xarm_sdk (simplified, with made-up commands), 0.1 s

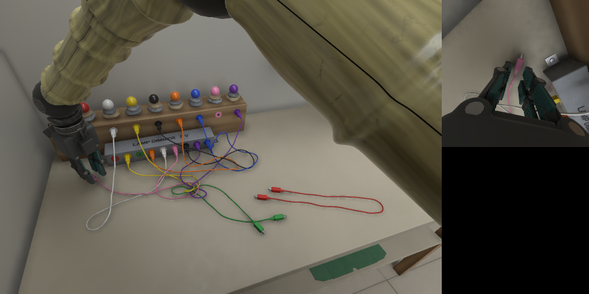R 934 -176 842, -1 0 -100, 17 -99 0, 24. Base. Camera 371 -55 1351, 48 -58 -66, -75 -66 4
arm.set_servo_cartesian([933.8, -176.1, 842.4, -179.9, 0.7, 9.9])
arm.set_gripper_position(184)
base.move(0.0, 0.0, 0.0)

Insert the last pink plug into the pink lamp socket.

arm.set_servo_cartesian([933.6, -177.8, 823.0, -180.0, 0.6, 9.9])
base.move(-0.1, 0.0, 0.0)
